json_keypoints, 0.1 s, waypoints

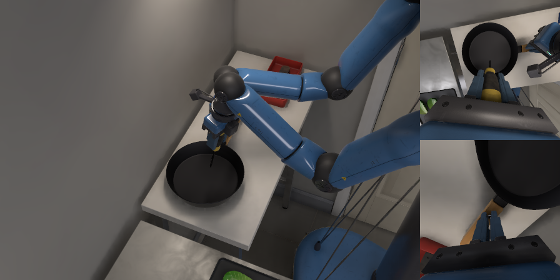R 541 -170 64, 0 1 -100, 86 50 0, 9. L 547 8 222, 16 -7 -99, -60 -80 -3, 30. Camera 428 886 1279, 10 -64 -77, -99 -13 -2
{"right": {"points": [540.9, -170.6, 184.2, 528.0, -177.2, 64.2, 553.3, -162.5, 64.2]}, "left": {"points": [528.8, 17.0, 340.1, 532.6, -11.8, 221.0, 562.2, 28.1, 222.7]}}

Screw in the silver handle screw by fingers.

{"right": {"points": [539.8, -169.2, 182.7, 526.8, -168.8, 62.7, 552.3, -168.5, 62.7]}, "left": {"points": [529.3, 16.9, 340.1, 536.0, -8.0, 221.2, 559.8, 24.1, 222.6]}}
